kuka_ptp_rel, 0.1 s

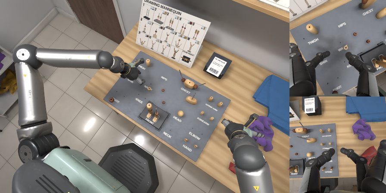R joints 136 63 -120 113 -72 0 -132, 586 -357 266, 51 1 -86, -1 -100 -1, 13, tips 0 -16 144, 23 102 129, 0 15 146, -23 99 132. L joints 118 41 -122 108 -50 2 -145, 608 160 141, 35 -23 -91, -52 -85 2, 41, tips 0 30 145, 23 -101 131, 0 -28 147, -23 -102 129. Torso joints 649. Base. Camera 304 -163 1049, 22 25 -94, 55 -83 -9

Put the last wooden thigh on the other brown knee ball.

R: GRIP(13.5)
L: PTP_REL {A1 -1.46, A2 -2.51, A3 -0.30, A4 -5.54, A5 -0.69, A6 1.44, A7 0.44}
L: GRIP(40.9)
